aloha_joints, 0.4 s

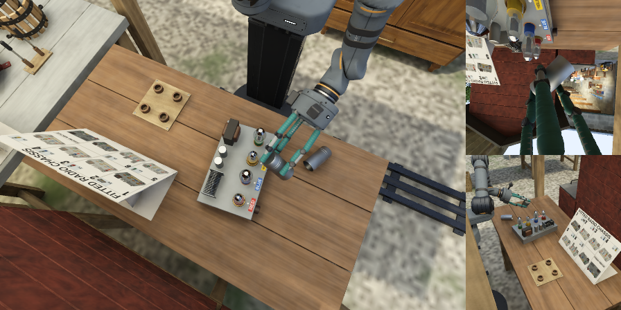R joints -1 -73 50 122 -109 73 -79, 557 240 217, 86 -20 -46, -19 72 -67, 57. Torso joints 882. Base. Camera 743 240 820, -24 -17 -95, -46 89 -4
[-0.012, -1.282, 0.865, 2.137, -1.904, 1.283, -1.373, 0.44, 0.882, 0.000, 0.000, 0.000]

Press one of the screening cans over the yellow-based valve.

[0.101, -1.496, 1.017, 2.487, -2.327, 1.680, -1.461, 0.36, 0.882, 0.000, 0.000, 0.000]
